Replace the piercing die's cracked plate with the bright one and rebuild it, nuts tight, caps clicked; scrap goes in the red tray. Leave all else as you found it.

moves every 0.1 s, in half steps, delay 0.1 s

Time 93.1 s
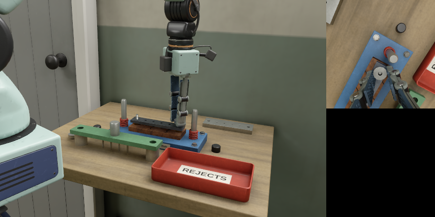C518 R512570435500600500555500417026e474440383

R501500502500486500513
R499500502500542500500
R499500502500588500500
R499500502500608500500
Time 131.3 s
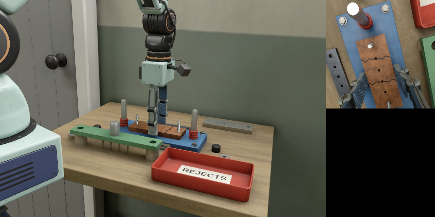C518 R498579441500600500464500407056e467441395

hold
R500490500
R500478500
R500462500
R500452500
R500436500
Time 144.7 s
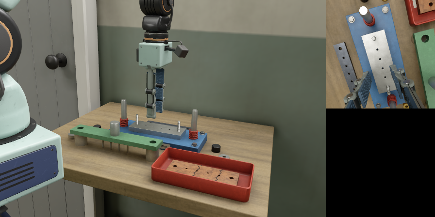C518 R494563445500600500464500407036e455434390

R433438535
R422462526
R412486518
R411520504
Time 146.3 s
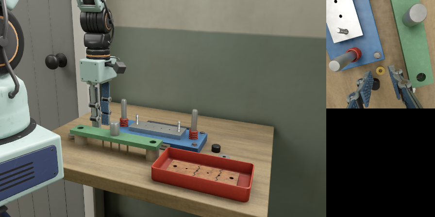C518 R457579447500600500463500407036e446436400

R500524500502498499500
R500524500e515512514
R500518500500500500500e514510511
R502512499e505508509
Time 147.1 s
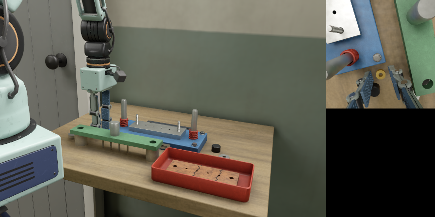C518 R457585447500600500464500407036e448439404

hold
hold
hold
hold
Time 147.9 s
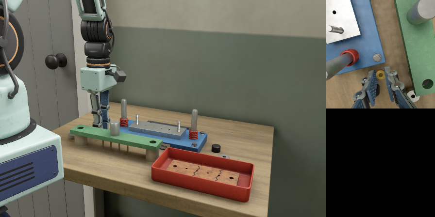C518 R457585447500600500464500407019e448439404

R501470498
R504456486
R511450476
R523448460
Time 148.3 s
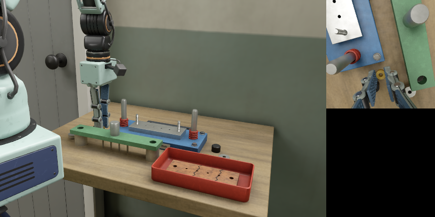C518 R458578445500600500464500407019e446434395

R534448448
R549452448
R561460461
R569474494
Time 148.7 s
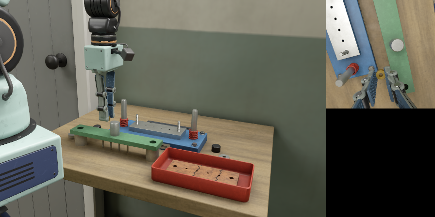C518 R467567435500600501464501407019e445429382

R571486527
R558500547
R543506554
R526510546
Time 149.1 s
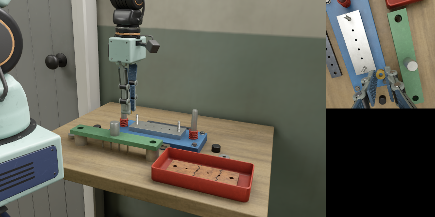C518 R480565441499600500464500407019e451432388

R514510533
R507506517
hold
hold
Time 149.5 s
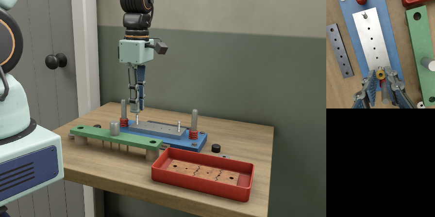C518 R483566447500600500464500407019e453434392

hold
R499504502
R499508502500502500500
R501516502
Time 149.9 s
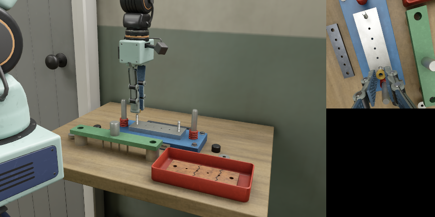C518 R483567447500600500464500407019e454435392

R500520500
R500514500
hold
hold
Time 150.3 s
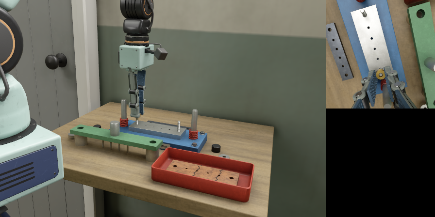C518 R483570447500600500463500407019e455436394

hold
R500516500
R500530500
R500530500
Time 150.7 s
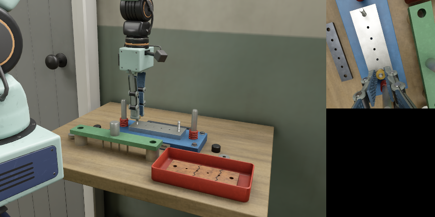C518 R483573447500600500463500407019e456437396

R500518500
R500508500
hold
hold
R500502500500500500518
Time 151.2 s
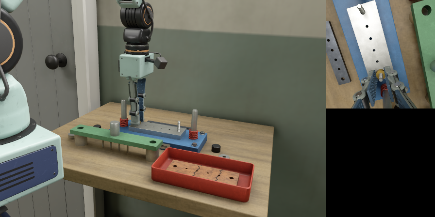C518 R483576447500600500463500407019e457438397

hold
hold
hold
hold
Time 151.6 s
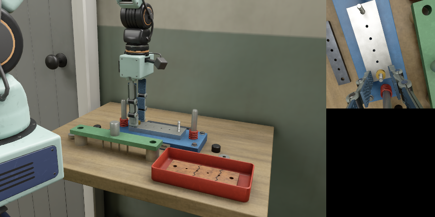C518 R483576447500600500463500407037e457438397

hold
R500492500
R500480500
R501464496
R502446491
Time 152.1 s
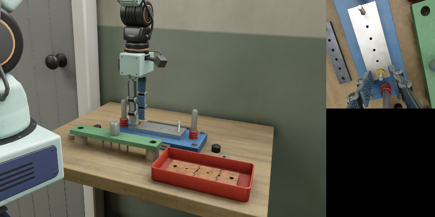C518 R483573447500600500463500407037e455436395

R511438476
R527440452
R542456433
R557476426
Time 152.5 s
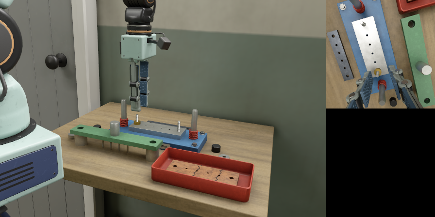C518 R488560439500600501463501407037e451430383

R568498427498500501500
R573516436
R578526445
R582532452
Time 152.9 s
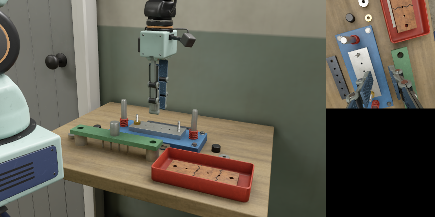C518 R502560424500600501464500407037e456431380

R584538460
R585544470e570532510
R580548480
R567550488
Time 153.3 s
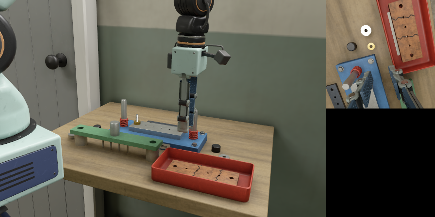C518 R521569416499600500463500407037e471438383

R549546496
R529540500
R515526500
R504512501
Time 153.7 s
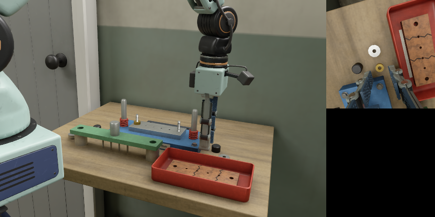C518 R530579415499600500463500407037e480444385

hold
hold
hold
R500512500
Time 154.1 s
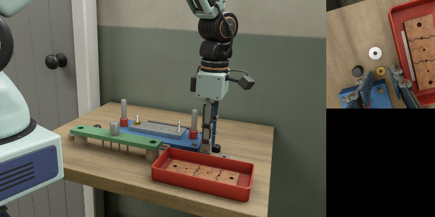C518 R531580415500600500463500407037e480444386

R498524501
R498524501
R500518500
R499512498
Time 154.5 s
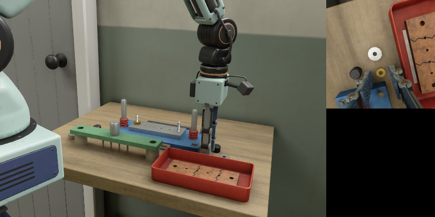C518 R531584415500600500463500407037e482447387

R500508500
R500504500
hold
R500500500500500500464
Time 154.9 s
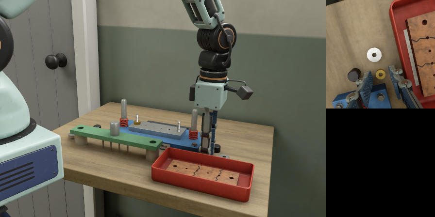C518 R531585415500600500463500407037e482447387

hold
hold
hold
hold
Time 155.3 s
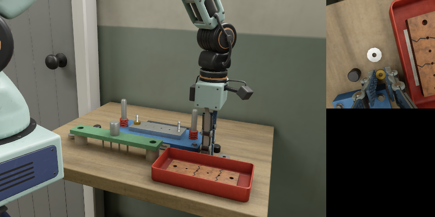C518 R531585415500600500463500407020e482447387

hold
hold
hold
R500486500
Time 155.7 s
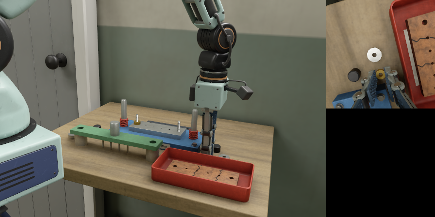C518 R531585415500600500463500407019e482447387

R500468500
R495448497
R487434498
R465422502
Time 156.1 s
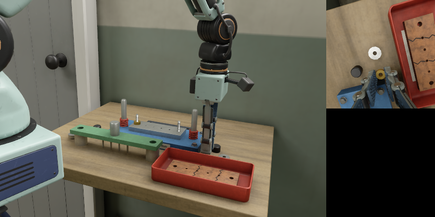C518 R530577415500600501463501407019e476441384

R445422510
R430448532
R430476552
R450500569
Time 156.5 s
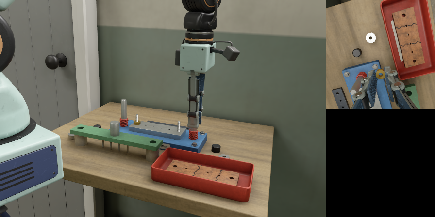C518 R517563420501600501463501407019e463434382

R476514574
R496520562
R505516544
R504508522
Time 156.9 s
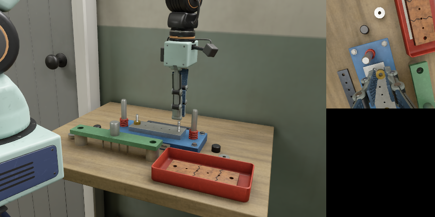C518 R513566434500600499463499407019e465438390

R502502506
hold
hold
R500504500
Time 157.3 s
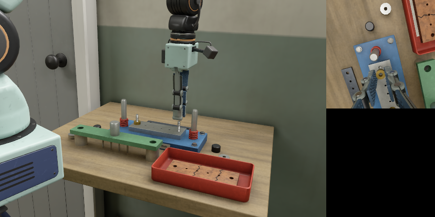C518 R513566436500600500463500407019e465438390

R502508499
R502516499
R500520500
R500514500
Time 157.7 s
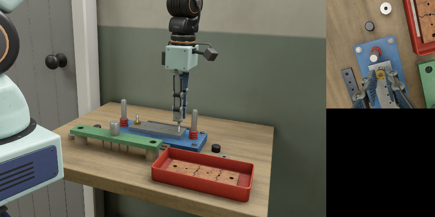C518 R513569436500600500463500407019e467439391

hold
hold
R500516500
R500530500
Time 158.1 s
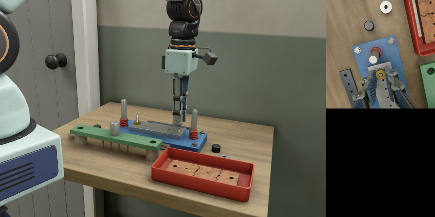C518 R513570436500600500463500407019e468440392

R501528502
R500518500
R500508500
hold
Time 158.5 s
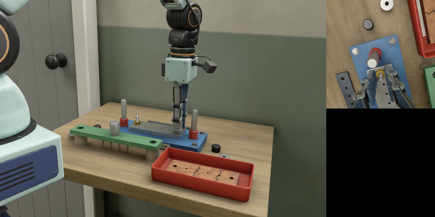C518 R513576436500600500463500407019e469442394

R500502500
hold
R500502500500500500517
hold
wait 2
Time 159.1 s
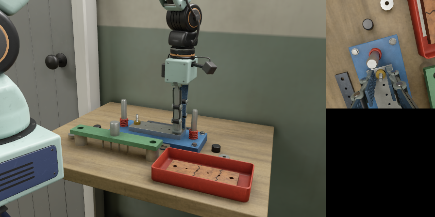C518 R513576436500600500463500407035e469442394

R500498500
R500486500
R496474501500500500510
R479474513
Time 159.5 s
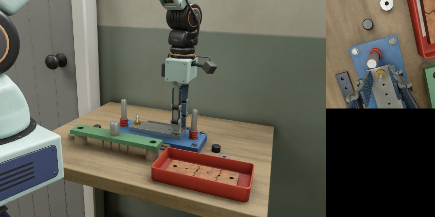C518 R513574436500600500463500407036e468440393

R459480529
R449486553
R452492571e487506525
R475504583
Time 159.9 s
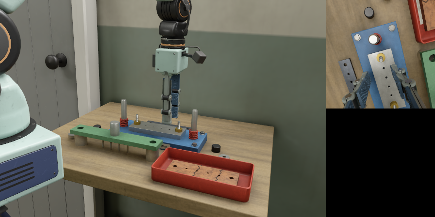C518 R504570444500600500463500407046e463440396

R497514587
R515526577
R524534558
R521536535
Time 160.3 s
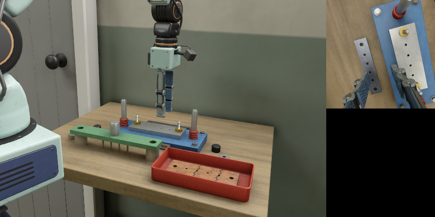C518 R504574462500600499463499407046e467449407

R513532517
R506518505
R502506499
hold
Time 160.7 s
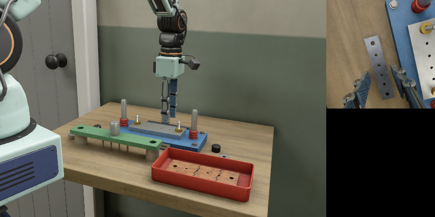C518 R507579465500600500463500407046e469452410

hold
R502512499
R502524499
R500526500
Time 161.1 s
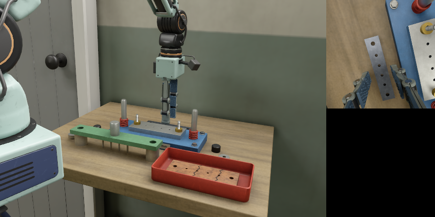C518 R507581465500600500463500407046e470453411

R500520500
R500512500
R500506500
hold
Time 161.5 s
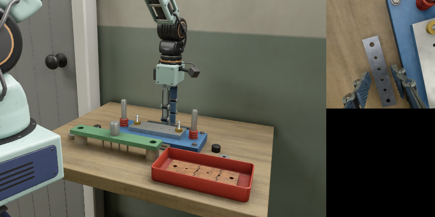C518 R507585465500600500463500407046e471455412

R500502500
R500502500500500500460
R500500500500500500460
R500500500500500500460
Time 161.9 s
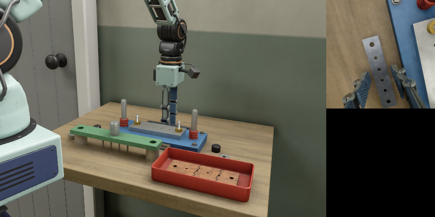C518 R507585465500600500463500407043e471455412

R500500500500500500462
hold
hold
hold
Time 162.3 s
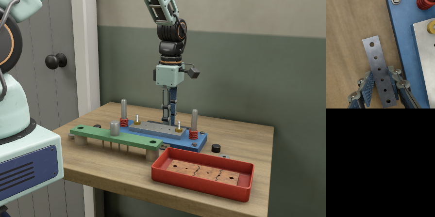C518 R507585465500600500463500407032e471455412

hold
R500486500
R499468498
R497446489
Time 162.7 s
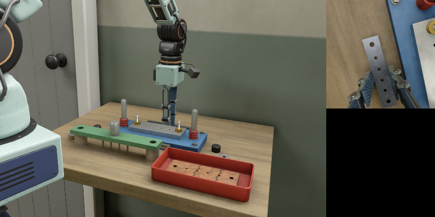C518 R507583465500600500463500407032e470453411

R492432475
R483430451
R474438428
R470454421
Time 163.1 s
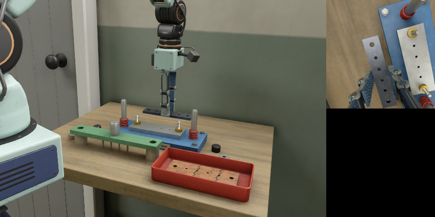C518 R504570457500600501463501407032e463441399

R474472426
R481494443
R487508462
R493508483
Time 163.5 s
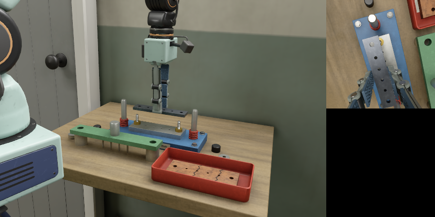C518 R499565443500600501463501407032e458435391

hold
R500498500
hold
R500500500
R500502500
